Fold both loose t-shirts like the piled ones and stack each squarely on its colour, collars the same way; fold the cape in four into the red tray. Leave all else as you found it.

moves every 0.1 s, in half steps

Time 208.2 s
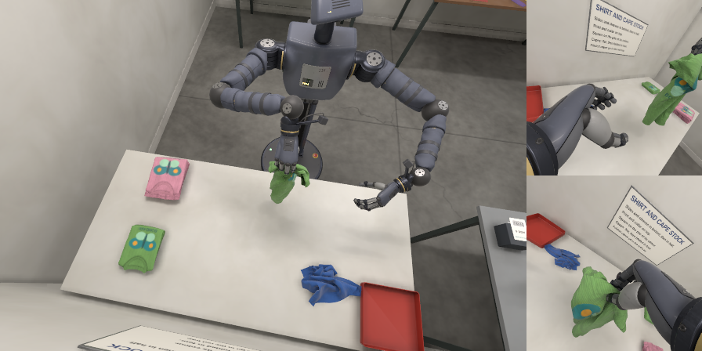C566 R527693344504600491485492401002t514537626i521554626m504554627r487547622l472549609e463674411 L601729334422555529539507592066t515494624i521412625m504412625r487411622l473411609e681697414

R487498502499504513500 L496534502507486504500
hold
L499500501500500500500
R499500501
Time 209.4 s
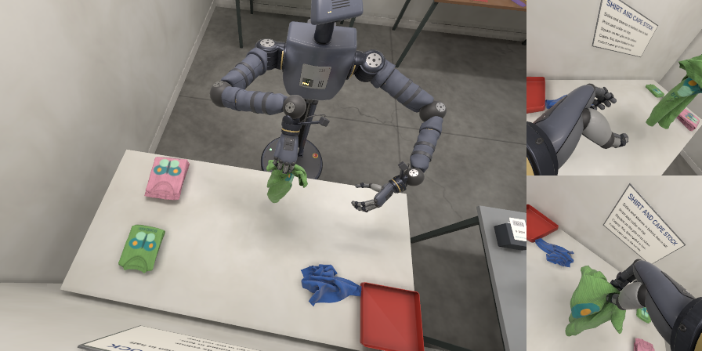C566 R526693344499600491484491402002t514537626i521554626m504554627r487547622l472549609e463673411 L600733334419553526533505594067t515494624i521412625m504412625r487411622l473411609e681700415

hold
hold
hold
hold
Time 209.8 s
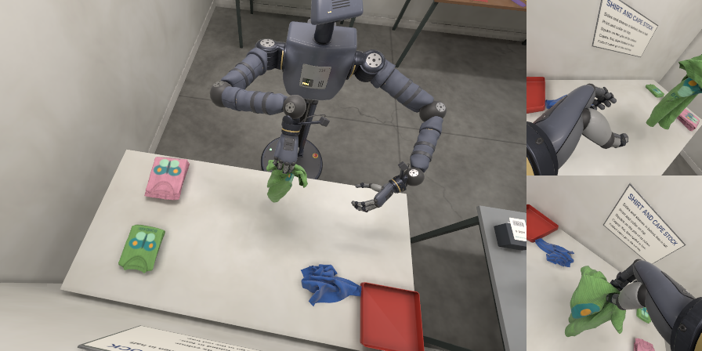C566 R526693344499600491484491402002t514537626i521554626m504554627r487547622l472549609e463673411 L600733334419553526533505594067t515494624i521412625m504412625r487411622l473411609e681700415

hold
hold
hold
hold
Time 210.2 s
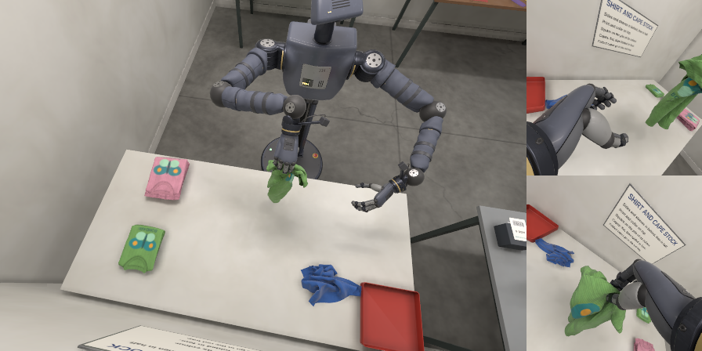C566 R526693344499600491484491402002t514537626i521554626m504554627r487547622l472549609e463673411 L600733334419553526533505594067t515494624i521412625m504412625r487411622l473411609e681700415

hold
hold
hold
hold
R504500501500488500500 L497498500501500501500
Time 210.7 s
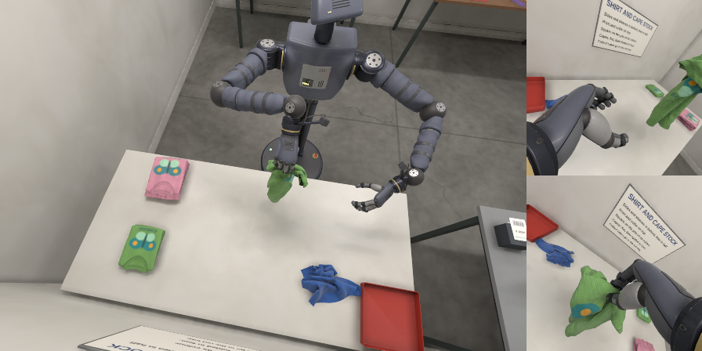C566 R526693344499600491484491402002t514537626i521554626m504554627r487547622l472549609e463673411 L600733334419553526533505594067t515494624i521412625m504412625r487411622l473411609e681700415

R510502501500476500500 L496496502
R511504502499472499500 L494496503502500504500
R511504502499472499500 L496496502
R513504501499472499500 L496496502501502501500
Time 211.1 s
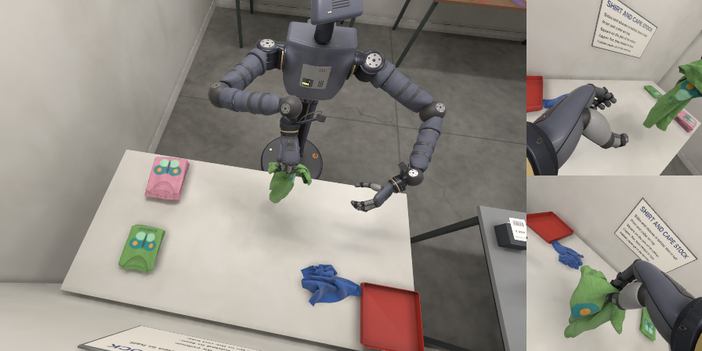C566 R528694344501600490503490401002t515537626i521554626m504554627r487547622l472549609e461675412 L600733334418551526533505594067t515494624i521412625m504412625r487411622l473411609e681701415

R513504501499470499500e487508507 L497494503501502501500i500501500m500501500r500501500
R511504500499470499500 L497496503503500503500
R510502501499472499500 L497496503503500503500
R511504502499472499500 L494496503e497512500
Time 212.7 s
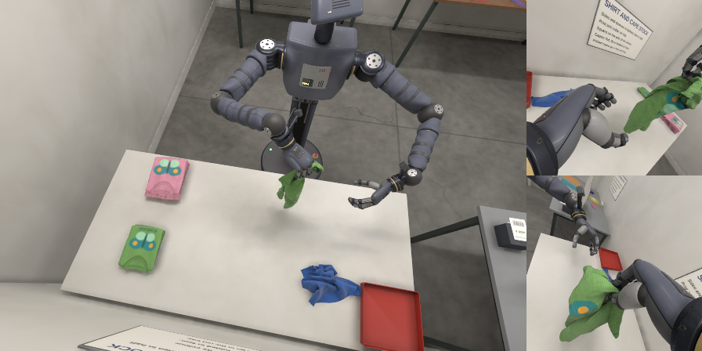C566 R540698345513599493577486438002t516537626i521554627m504554627r487547622l472549609e461686411 L596729336416544531535502594065t515494624i521414625m504413625r487413622l473411609e680703415

R513504501499470499500 L497496503t500499500m500501500l500501500e496516499
R513504501499472499500 L497498503500502503500
R513504501499472499500 L494496503502502504500
R513504501499470499500 L494496503l500499500
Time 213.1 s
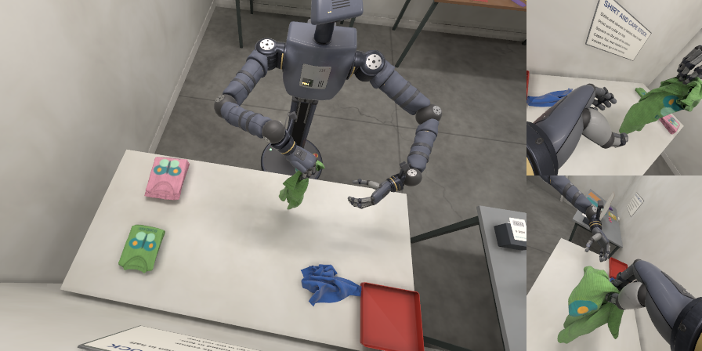C566 R543699345515599495589484457002t517537626i521555627m504554627r487547622l472549609e465688409 L595728336415541532536502593064t515493624i521414625m504414625r487413622l474415610e680705415

R513502501499470499500 L496494502501500501500
R513504501500472500500e521494489 L497494503501500501500
R513504501500472500500e526494486 L497496503503500503500
R513502501497472500500 L497496503503502503500l499498499
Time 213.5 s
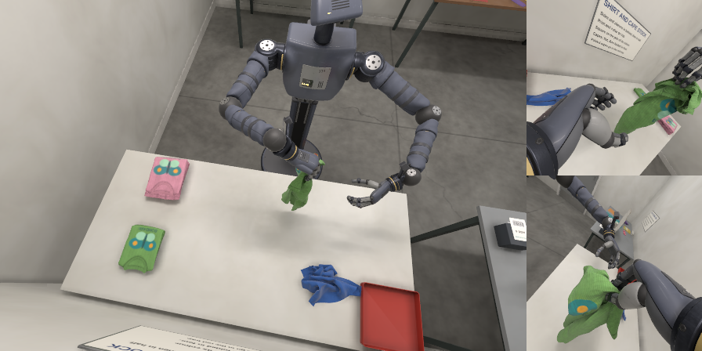C566 R545699345516599497596483477002t517537626i521555627m504553627r487547622l472549609e470688406 L594727337414540533536500593064t515493624i521414625m504414625r487413622l473413610e680705415

R513504501499472499500 L496494502t500499500i500501500m500501500r500501500
R511506500499472499500 L494496503500500503500l499499499
R511502500499472499500 L496496502502500504500l500500499
R509500503500482500500 L499498501
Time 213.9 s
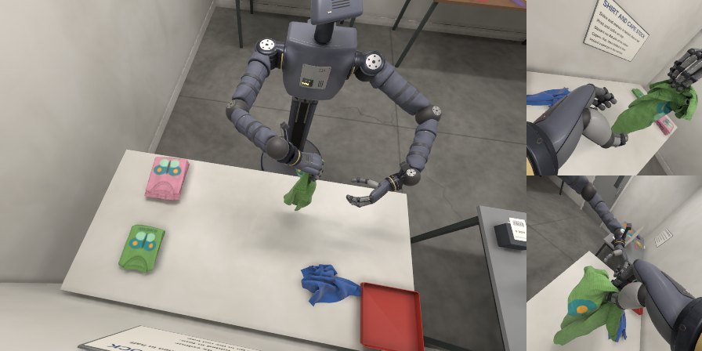C566 R548700345518598500598482498001t517537626i521555627m504553627r487547622l472549609e477688403 L593726337414537534537500593063t515492624i521414625m504414625r487414622l473416611e680705415

Ll500499500
Ll499495498
hold
hold
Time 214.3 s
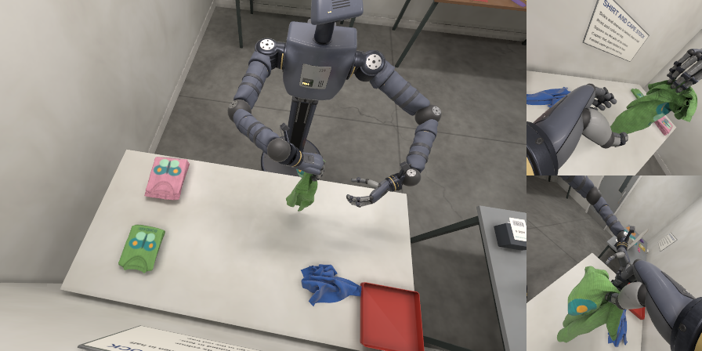C566 R549700345518598500598482501001t517537626i521555627m504553627r487547622l472549609e478688403 L593726337414537534537500593062t515492624i521414625m504414625r487414622l473415610e680705414

hold
hold
hold
hold
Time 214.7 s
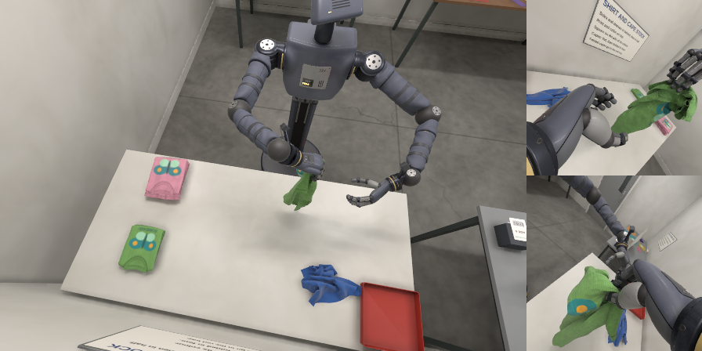C566 R549700345517598500598482501001t517537626i521555627m504553627r487547622l472549609e478688403 L594726337414537534537500593062t515492624i521414625m504414625r487414622l474416610e680705414

hold
hold
hold
hold
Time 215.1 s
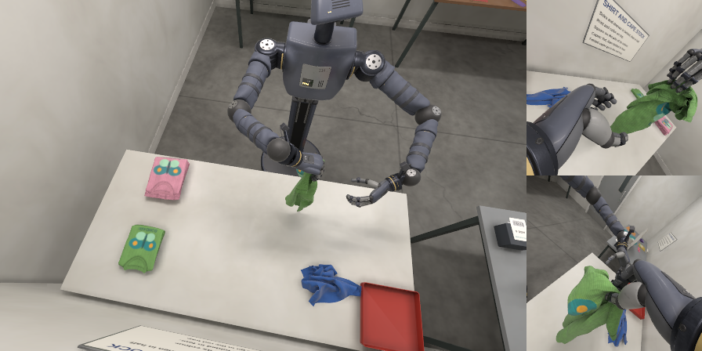C566 R549700345518598500598482501001t517537626i521555627m504553627r487547622l472549609e478688403 L593726337414537534537500593062t515492624i521414625m504414625r487414622l474416610e680705414

hold
hold
hold
hold
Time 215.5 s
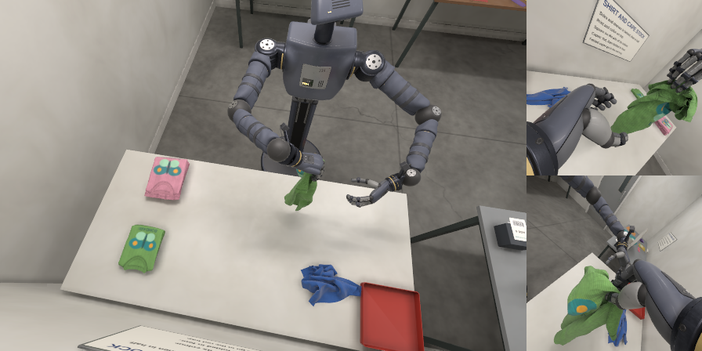C566 R549700345518598500598482501001t517537626i521555627m504553627r487547622l472549609e478688403 L594726337414537534537500593062t515492624i521414625m504414625r487414622l474416610e680705414

hold
R500500500 Lt500499500i500501500m500501500r500501500l499494498
R501500499500502500500 L494500500496496504500l499498499
R504500498500506500500 L490498502490492510500t500498500m501500500r500502500l499498499e503526517
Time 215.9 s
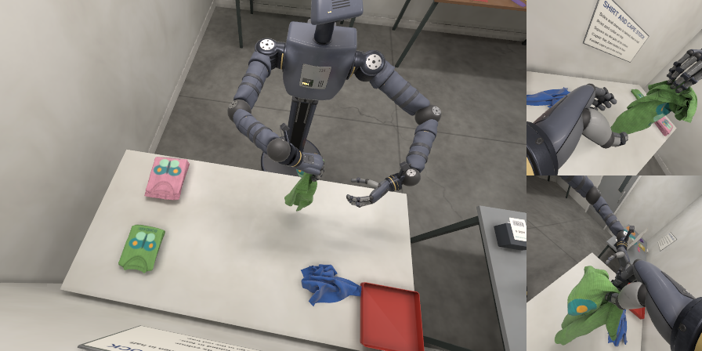C566 R549701345518598500598482500001t517537626i521555627m504553627r487547622l472549609e478688403 L593726337413536533536502593061t515492624i521415625m504415625r488414622l473415610e680706415

R504500498500508500500 L486498503489488512500t500494500i500503500m500501500l499499499e502538521
R504502498499508499500 L486498503486488512500t500497500m500503500r500503500l499496499e501538520
R504502498500506500500 L487498502486490512500t500495500i500503500m500502500r500502500l499499498e496540519
R504500498500506500500 L487500502488490513500t500499500m500503500r500502500l499496498e492542517
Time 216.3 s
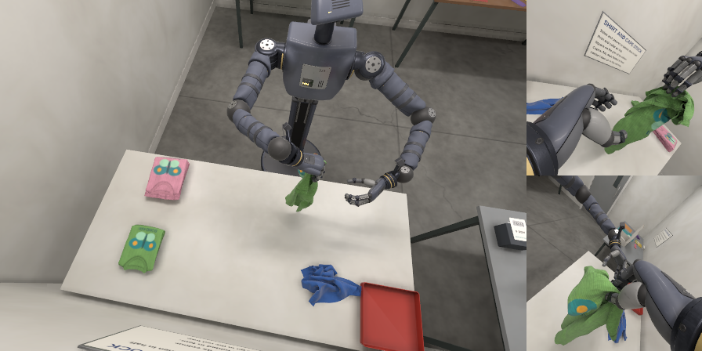C566 R550701345518598499598482495001t517537626i521555627m504553627r487547622l472549609e478689403 L590725337408531522527514595055t515488624i521418625m504417625r488417622l473415610e680714419

R506500497500508500500 L486500500489490512500t500496500i500502500m500501500l500501499e489544517
R504502498499508501500 L487498502489488512500t499500500m500503500r500502500e486548520
R504500498500506500500 L486498503488490513500t500496500i500502500m500501500l500503500e482552519
R504500498499506499500 L486498503488490513500t500500501i500502500m500503500r500503500l500503500e479552519
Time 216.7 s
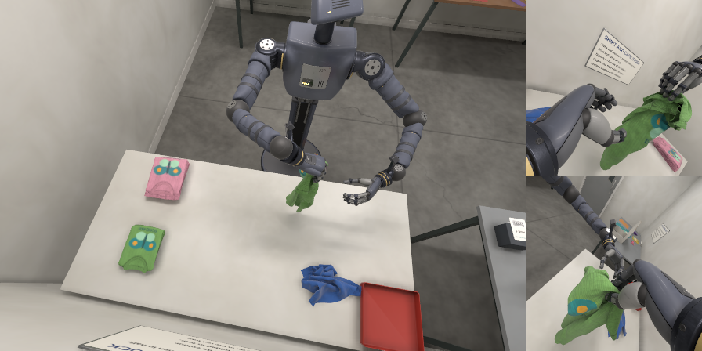C566 R551701344517598498598483489001t517537626i521555627m504553627r487547622l472549609e477689403 L587725337404524512518524595051t515485624i521420625m504419625r488419622l473416609e677724423

R506502497500508500500 L484500502488490513500t500496500i500502500m500501500r500502500
R504502498500508500500 L486500500488490513500t499500500i500502500m500503500r500502500l500502500
R506500500500506500500 L486500500488490513500t500496499i500502500m500501500l500502500e469550518
R504502498500506500500 L486498500489488512500t500500499i500502500m500503500r500502500l500503500e464556521
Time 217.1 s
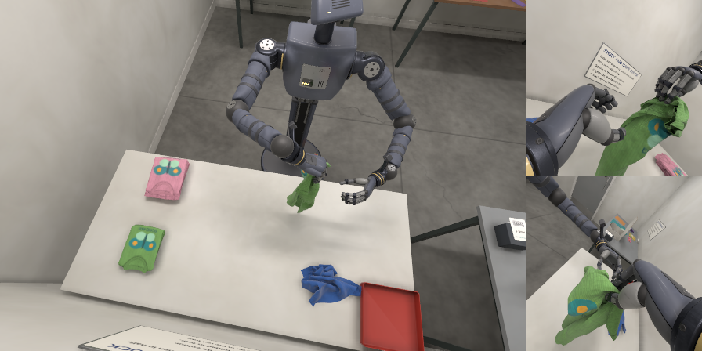C566 R552702343517598497597482484001t517537626i521555627m504553627r487547622l472549609e476689403 L584724337401515503508534594046t515483624i521422625m504422625r488421622l473419609e671735427

R504502498500508500500 L486498503489490512500t500496500i500502500m500501500l500502500e460554522
R504502498500508500500 L486498503488490513500t500500501i500502500m500503500r500503500l500502500e458548521
R504500498500506500500 L484498502488490513500t500497500m500501500e455546518
R504500498500506500500 L486500500488490513500t500500501i500502500m500503500r500503500l500502500e452546518
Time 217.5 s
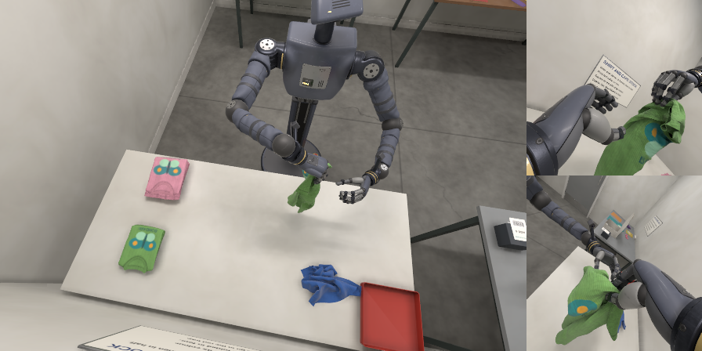C566 R553702343517598497596483479001t517537626i521555627m504553627r487547622l472549609e476689404 L581724337400506494497543590041t515481624i521424625m504424625r488424622l473421609e662745431

R506500497500508500500 L486500500488490513500t500496500i500502500m500501500e448546520
R506502497499508499500 L486500500489488512500t500499500i500502500m500503500r500502500l500502500
R504502498499508499500 L484498502489488512500t500496499i500502500m500501500
R504500498500506500500 L484498502488490513500t500500499i500502500m500502500r500502500l500502500
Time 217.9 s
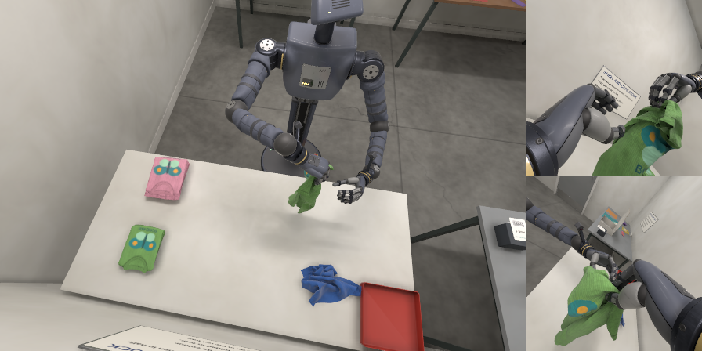C566 R554702342517598495595482473001t517537626i521555627m504553627r487547622l472549609e475690404 L579723336401496485486550586036t515478624i521426625m504426625r488426622l473423609e651754435

R504500498500506500500 L484500502488490513500t500496500l500502500
R504502498500508500500 L486500500488490513500t500500501i500502500m500503500r500502500l500503500
R504502498500508500500 L486500500489490512500t500498500m500501500l500502500
R504502498500506500500 L486500500489490512500t500501500m500501500
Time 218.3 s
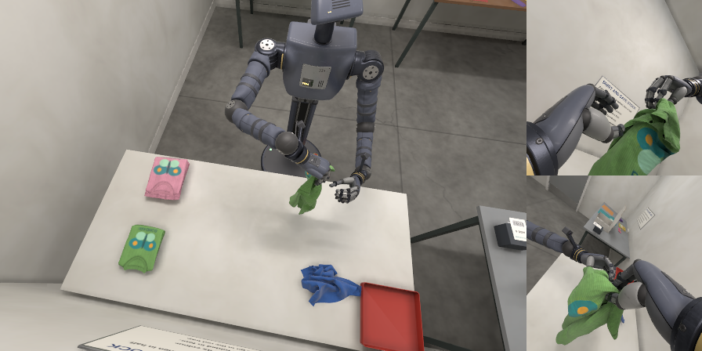C566 R555703342517598494593482468002t517537626i521555627m504553627r487547622l472549609e475690404 L576723336403486479474555579032t515476625i521429625m504428625r488428622l473426609e636761439

L490500502493494507500t500501500
R503500500
R503498500
hold
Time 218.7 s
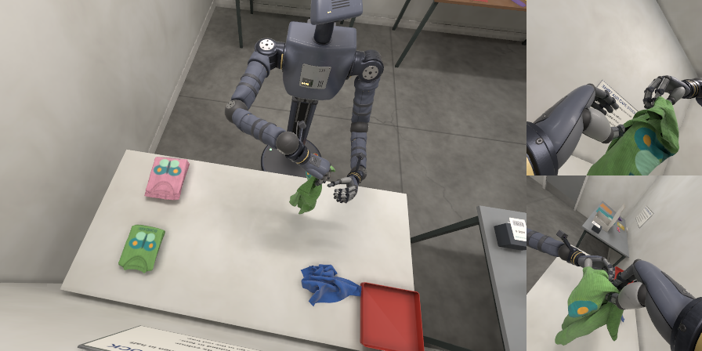C566 R555703341517598494593482467002t517537626i521555627m504553627r487547622l472549609e475690404 L574723336404482477470557577033t515477624i521429625m504428625r488428622l473426609e631763440

hold
hold
L499498501
R499498501 L499496501
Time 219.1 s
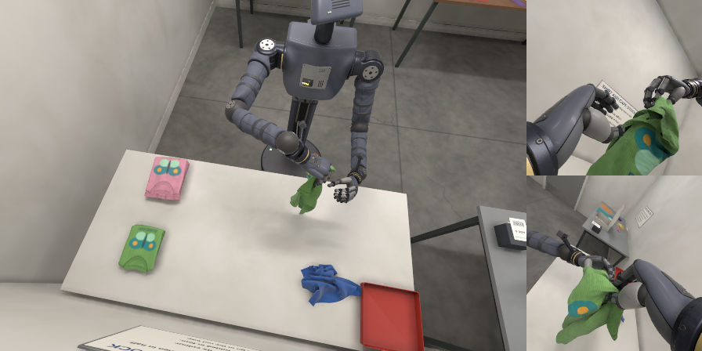C566 R555703341517598494593482467002t517537626i521555627m504553627r487547622l472549609e475690404 L574722336404482477471557577033t515477624i521429625m504428625r488428622l473426609e631763440

hold
R499500501
hold
L500500500
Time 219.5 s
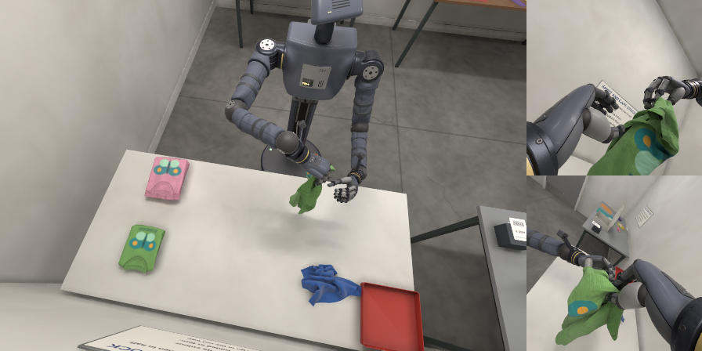C566 R555703342517598494593482467002t517537626i521555627m504553627r487547622l472549609e475690404 L574722336404482477471557577033t515477624i521429625m504428625r488428622l473426609e631763440

hold
hold
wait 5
L490498502
L482496502
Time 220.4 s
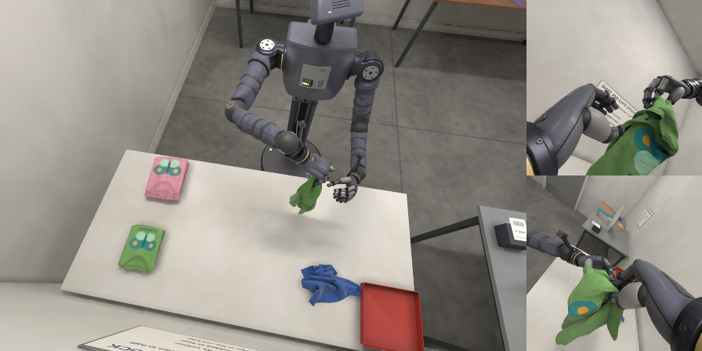C566 R555703342517598494593482467002t517537626i521555627m504553627r487547622l472549609e475690404 L573722336404482477471557577033t515477624i521429625m504428625r488428622l473426609e631763440

L476496502
L476496499
L476496499
L476496499
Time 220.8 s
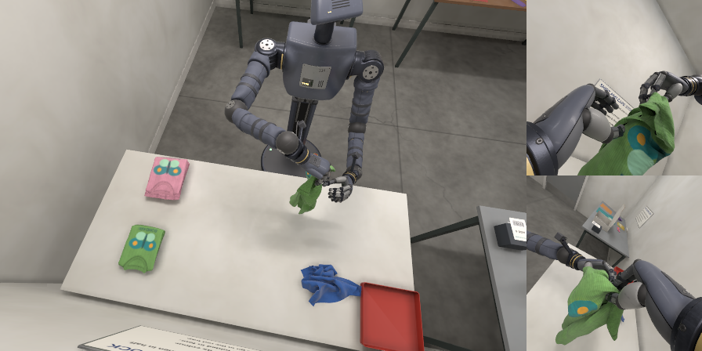C566 R555703342517598494593482467002t517537626i521555627m504553627r487547622l472549609e475690404 L568721336404482477471557577033t515477624i521429625m504428625r488428622l473426609e627763439

L477494498
L477494498
L476494496
L477494495
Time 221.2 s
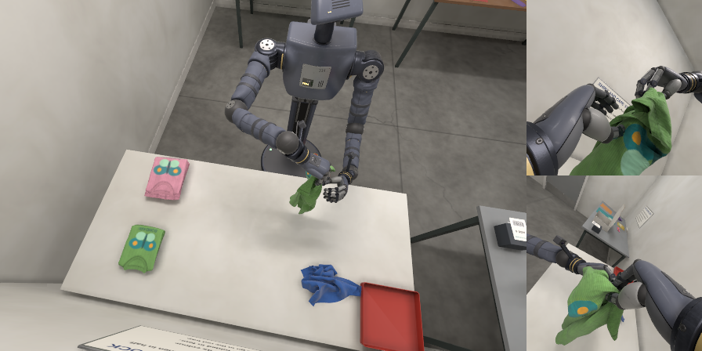C566 R555703342517598494593482467001t517537626i521555627m504553627r487547622l472549609e475690404 L563720335404482477470557577033t515477624i521429625m504428625r488428622l473426609e624763438

L477494495
L477496495
hold
L496498499
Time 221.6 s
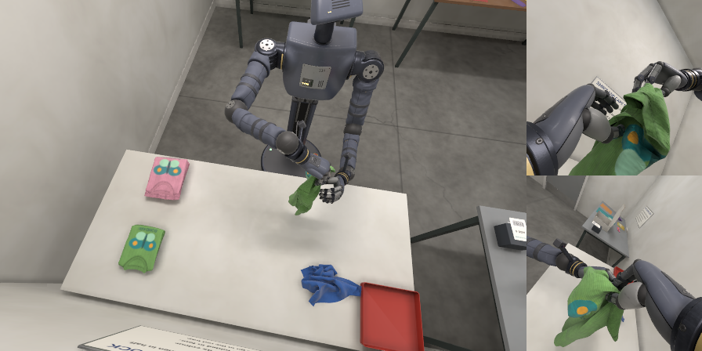C566 R555703342517598494593482467001t517537626i521555627m504553627r487547622l472549609e475690404 L559719334404482477471557577033t515477624i521429625m504428625r488428622l473426609e621763436

hold
hold
hold
hold
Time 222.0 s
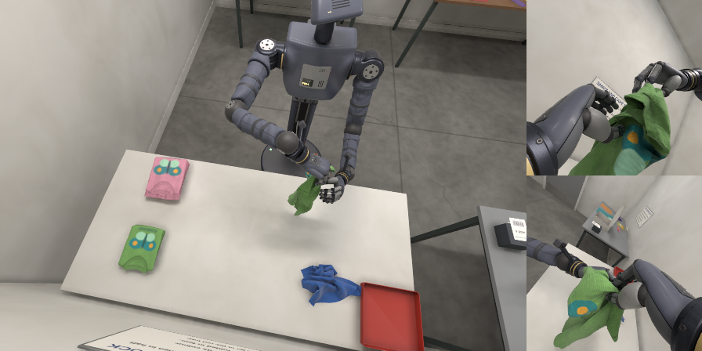C566 R555703342517598494593482467001t517537626i521555627m504553627r487547622l472549609e475690404 L559719334404482477471557577033t515477624i521429625m504428625r488428622l473426609e621763436

L500500500
L503502500
hold
L500500500
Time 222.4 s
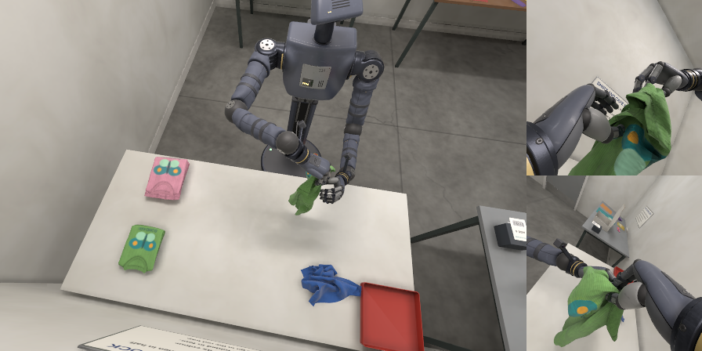C566 R555703342517598494593482467001t517537626i521555627m504553627r487547622l472549609e475690404 L560719334404482477470557577033t515477624i521429625m504428625r488428622l473426609e621763436

hold
hold
hold
hold
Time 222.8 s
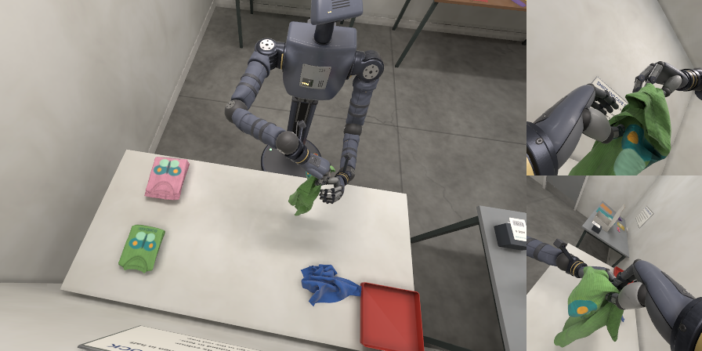C566 R555703342517598494593482467001t517537626i521555627m504553627r487547622l472549609e475690404 L559719334404482477471557577033t515477624i521429625m504428625r488428622l473426609e621763436

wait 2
Lt500499500m500501500r500501500
Lt500497499i500501500r500506500l500505500
Lt501492499i500503500m500502500
L499500501t500498500i501500500m499500500l500505500
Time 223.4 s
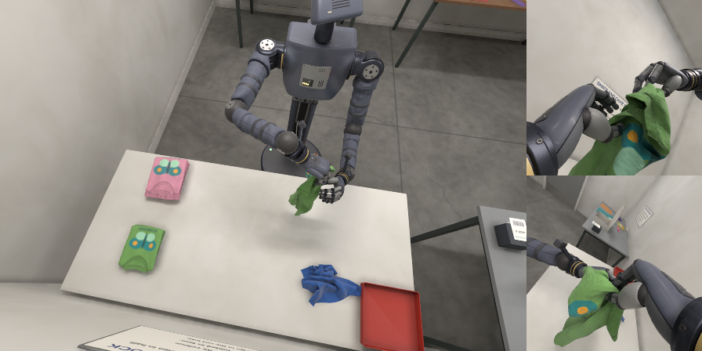C566 R555703342517598494593482467001t517537626i521555627m504553627r487547622l472549609e475690404 L559719334404482477471557577027t515473624i521431625m504430625r488433622l473431609e621763436

Lt500495500i500502500m500501500
Lt499502500i500499500r500499500l500499500
Lt500496499i500503500m500502500r500502500l500502500
Lt500501500i500503500m500504500r500499500l500499500
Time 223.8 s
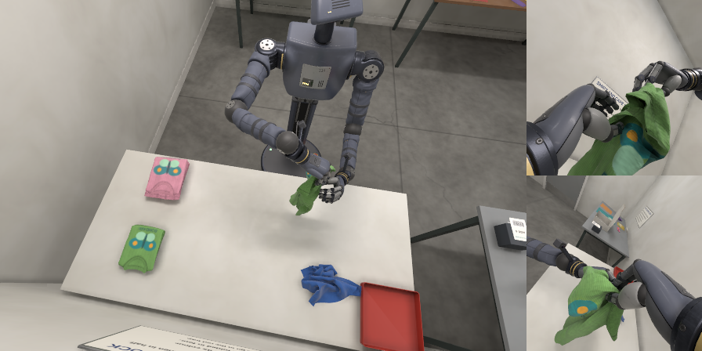C566 R555703342517598494593482467001t517537626i521555627m504553627r487547622l472549609e475690404 L559719334404482477471557577025t515471624i521432625m504431625r488434622l472432609e621763436

Lt500497500i500501500m500501500r500502500l500502500
L499500501t501493498i500503499m500501499l500502500
Lt500499500i500501500m500501500r500504500l500504500
Lt500496499i500504499m500502499
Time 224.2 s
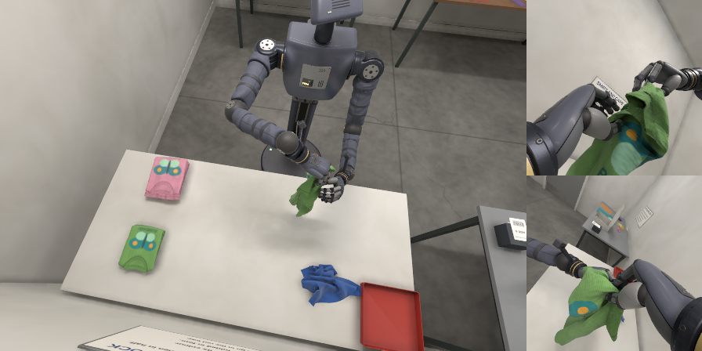C566 R555703342517598494593482467001t517537626i521555627m504553627r487547622l472549609e475690404 L559719335404482477471557577019t516468623i521434625m504433625r488437622l472435609e621763436

L500500500t499504501i500498500m500499500r500501500l500501500
Lt500497500i500501500m500501500
L500500500t501492498i500503499m500502500
Lt501489497i500506499
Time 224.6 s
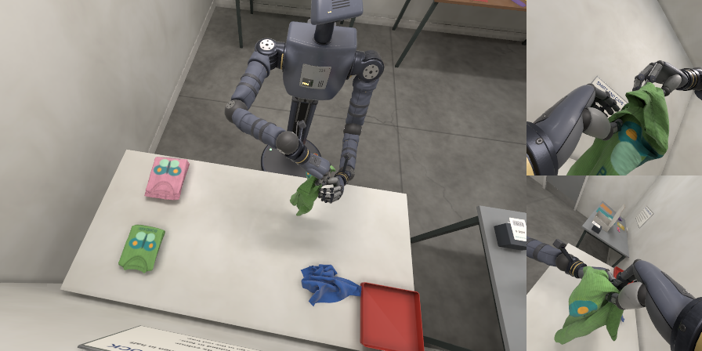C566 R555703342517598494593482467001t517537626i521555627m504553627r487547622l472549609e475690404 L559720334404482477471557577013t516464622i521437624m504435625r488437622l472435609e621763436

Lt500504502i500501501m500502501r500499500l500499500
Lt499505501i500497501m500499500r500502500l500501500
L499500501t500499500i499500500m500501500l500502500
Lt501488497i500505499m500504499r500504500l500504500
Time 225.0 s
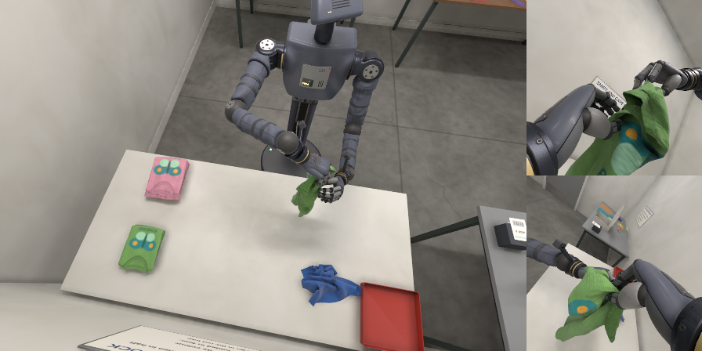C566 R555703342517598494593482467001t517537626i521555627m504553627r487547622l472549609e475690404 L559720335404482477470557577013t516464623i521437625m504435625r488438622l472436609e621763436

Li500506499
L500500500t499507502i500499501m500501501r500498500l500498500
Lt499505502i500498501m500500501r500502500l500502500
Lt499500500i500501500m500501500
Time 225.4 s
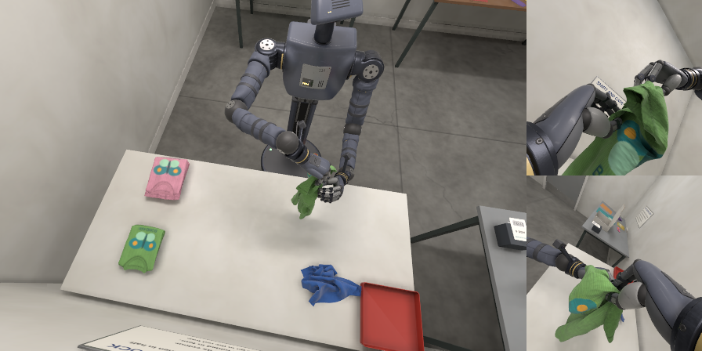C566 R555703342517598494593482467001t517537626i521555627m504553627r487547622l472549609e475690404 L559720334404482477471557577010t515463623i521438625m504438625r488440622l472438609e621763436

Lt501493498i500504499m500502499
L499500501t501490497i500506499m500503499r500502500l500502500
Lt501492497i500504498m500503499e503500500
L499500501i500504499r500501500
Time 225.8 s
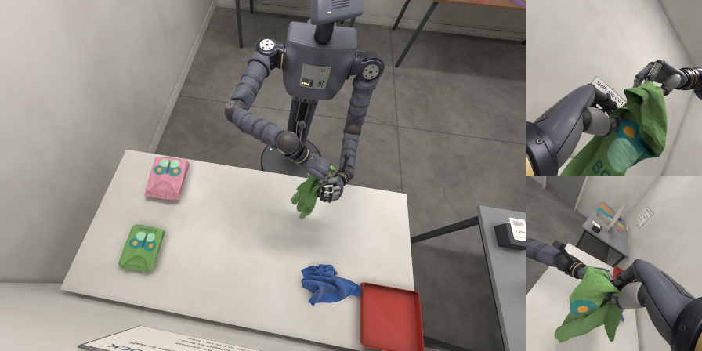C566 R555703342517598494593482467001t517537626i521555627m504553627r487547622l472549609e475690404 L558720335404482477471557577001t516457622i521442624m504440624r488442622l472441609e621763436

Lt500494498r500502500l500501500
L500500500
hold
L499500501t500494498i499505498m500502499l500501500
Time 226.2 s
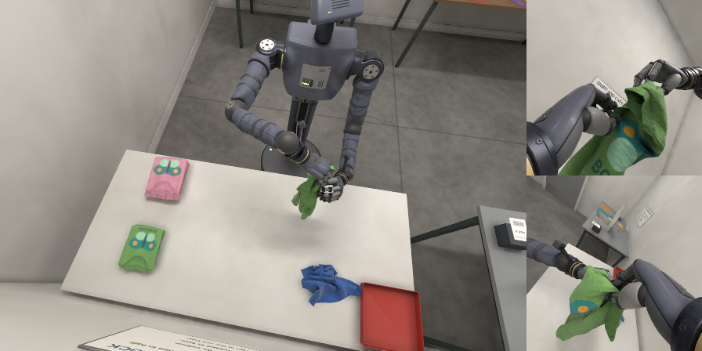C566 R555703342517598494593482467002t517537626i521555627m504553627r487547622l472549609e475690404 L558720335404482477471557577000t516456622i521441625m504441624r488444622l472442609e621763436

hold
L499500501
Lm500502500
hold
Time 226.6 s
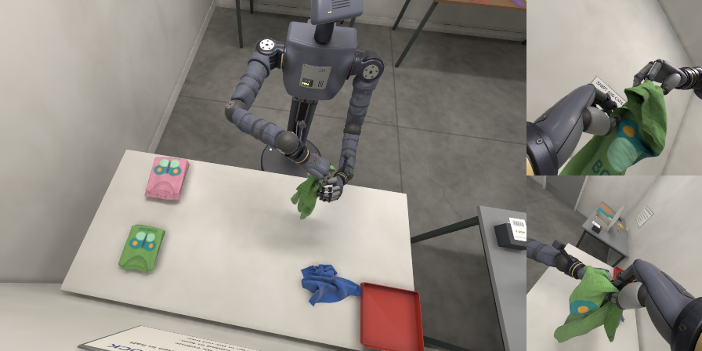C566 R555703342517598494593482467001t517537626i521555627m504553627r487547622l472549609e475690404 L558720335404482477471557577000t516456622i520441625m504442624r488444622l472442609e621763436

hold
hold
hold
L500500500r500501500
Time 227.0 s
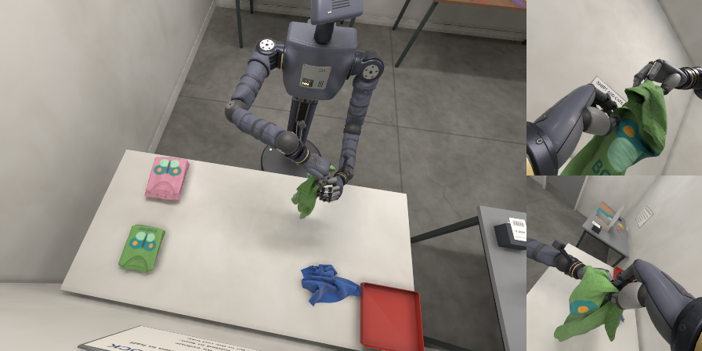C566 R555703342517598494593482467001t517537626i521555627m504553627r487547622l472549609e475690404 L558720335404482477471557577000t516456622i520441624m504442624r488444622l472442609e621763436

hold
hold
R497496500t500518494
R493494502t500516495i499489497m500493497
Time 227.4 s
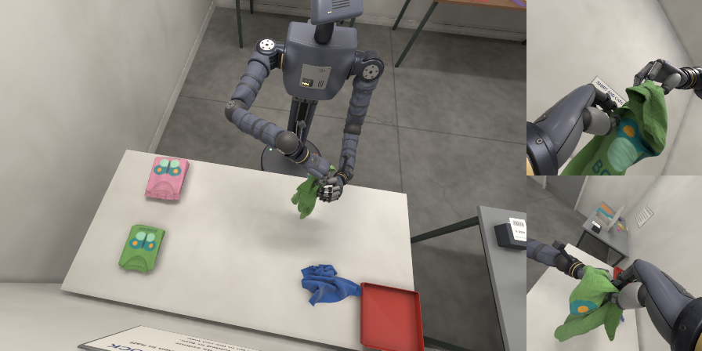C566 R555703341517598494593482467002t517537626i521555627m504553627r487547622l472549609e475690404 L558720335404482477471557577000t516456622i520441624m504442624r488445622l472442609e621763436

Rt499515495i499490497
Rt499514496i500491497
Ri500491497
Rt499513496 L500500500
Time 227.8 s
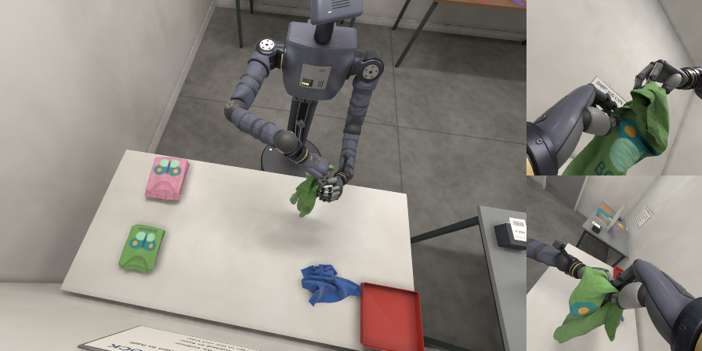C566 R554702342517598494593482467002t517536626i522554627m504553627r487547622l472549609e475690404 L558720335404482477471557577000t516456622i520441625m504442624r488445622l472442609e621763436

Ri499492497m501494497
hold
hold
Rt499512496 L506506500
